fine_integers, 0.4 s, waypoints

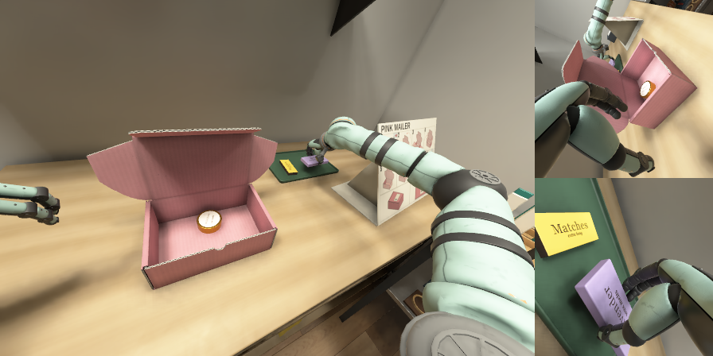R 626 -571 58, 3 -42 -91, 100 -2 5, 44, tips 13 11 105, 17 67 105, 3 68 105. L 484 120 168, 28 -17 -95, -5 98 -19, 61, tips 12 -3 104, 18 -76 105, 3 -76 105. Base. Head -32 22. Camera 231 -50 389, 64 -49 -60, -51 -85 16
62630,-57129,5793,19938,19399,-3880,4438,1280,1053,10460,1732,6734,10521,304,6767,10485,48362,11953,16783,-1086,28532,-2591,6104,1233,-274,10449,1769,-7649,10501,323,-7628,10535,0,0,0,-5606,3902

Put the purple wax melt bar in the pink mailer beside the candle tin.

59902,-53462,11196,19990,19360,-3894,2993,1454,3648,9950,1692,5068,10225,334,5835,10296,48386,11935,16766,-1087,28535,-2599,6150,1244,-239,10447,1765,-7670,10499,327,-7649,10536,-5,-7,3,-5597,3909
